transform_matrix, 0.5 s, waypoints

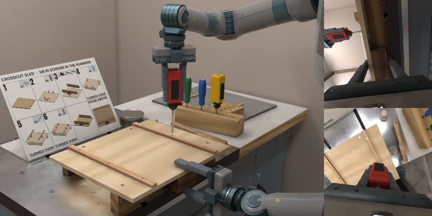R 518 -223 216, -1 1 -100, -91 -42 0, 42. L 464 -29 43, 85 -53 0, 0 0 -100, 70. Base. Camera 310 1064 624, 18 -93 -32, -98 -19 1
right matrix: 0.423 -0.906 -0.006 0.518 -0.906 -0.423 0.011 -0.223 -0.013 0.001 -1.000 0.216; gripper: 0.042
left matrix: -0.526 -0.001 0.851 0.464 -0.851 0.002 -0.526 -0.029 -0.001 -1.000 -0.002 0.043; gripper: 0.070
base: 0.000 0.000 0.000

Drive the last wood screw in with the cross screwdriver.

right matrix: 0.676 -0.737 -0.008 0.504 -0.737 -0.676 0.009 -0.290 -0.012 0.000 -1.000 0.272; gripper: 0.032
left matrix: -0.526 -0.001 0.851 0.464 -0.851 0.001 -0.526 -0.029 0.000 -1.000 -0.001 0.043
